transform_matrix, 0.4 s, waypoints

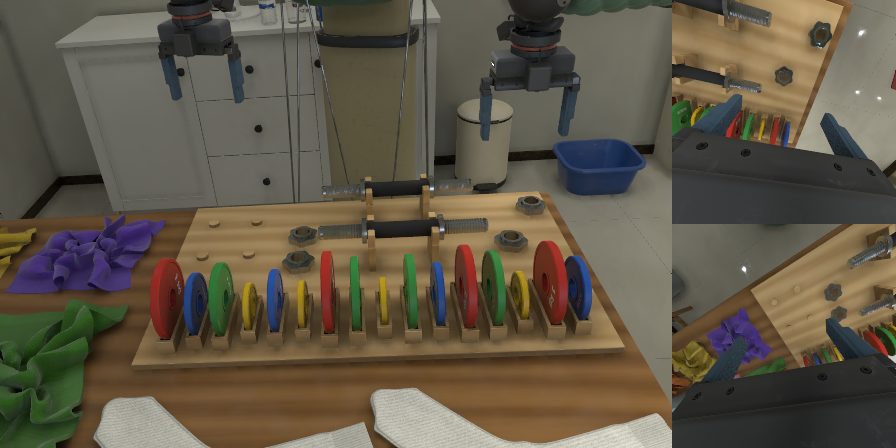R 637 -79 282, 0 0 -100, -1 100 0, 110. L 599 449 231, 0 0 -100, -28 96 0, 110. Camera 1484 443 613, -79 -29 -54, -30 95 -7
right matrix: -1.000 -0.009 -0.003 0.637 -0.009 1.000 -0.003 -0.079 0.003 -0.003 -1.000 0.282; gripper: 0.110
left matrix: -0.959 -0.282 -0.001 0.599 -0.282 0.959 -0.002 0.449 0.002 -0.002 -1.000 0.231; gripper: 0.110

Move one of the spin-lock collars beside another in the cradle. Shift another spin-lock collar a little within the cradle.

right matrix: -0.995 -0.096 -0.001 0.643 -0.096 0.995 -0.002 -0.027 0.001 -0.001 -1.000 0.222; gripper: 0.091
left matrix: -0.959 -0.282 -0.003 0.600 -0.282 0.959 -0.003 0.449 0.004 -0.002 -1.000 0.190; gripper: 0.089
